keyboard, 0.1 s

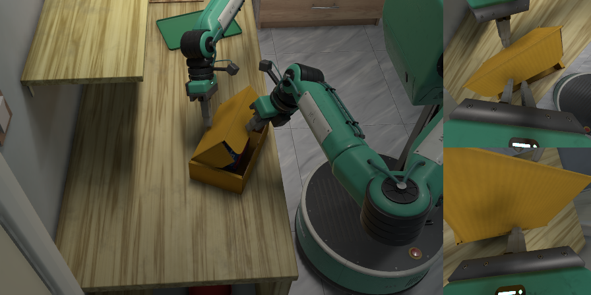R -33 939 846, 12 86 -50, -25 -47 -85, 0. L 86 888 787, -46 87 15, 80 34 50, 18. Base. Camera 1048, 0 78 63, 100 0 0

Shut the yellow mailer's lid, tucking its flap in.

R> d12 r12 s4 L> d1 f2
